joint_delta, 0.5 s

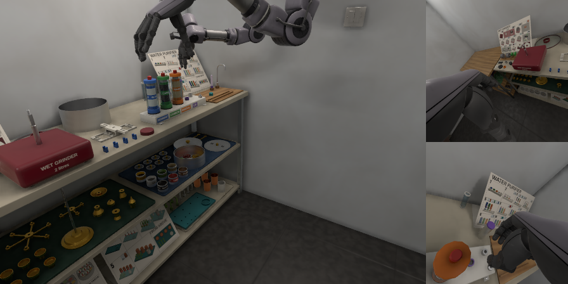R joints -8 8 105 -29 -98 90, 339 -422 1044, 0 0 -100, -5 -100 0, 31, tips 15 24 124, 23 70 125, 5 70 125, -11 40 66, -27 38 60. L joints 19 3 107 3 -89 1, 553 286 1184, 0 0 -100, -100 0 0, 96, tips 15 12 123, 26 -105 124, 5 -106 125, -16 -106 122, -40 -102 103. Torso joints 716. Base. Camera 672 936 1252, -30 -85 -42, -94 34 -3

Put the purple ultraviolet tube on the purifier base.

R441696473697555580500t500500500i500500500m500501500r500500499l500500499 L500500500499500500500 B500500500
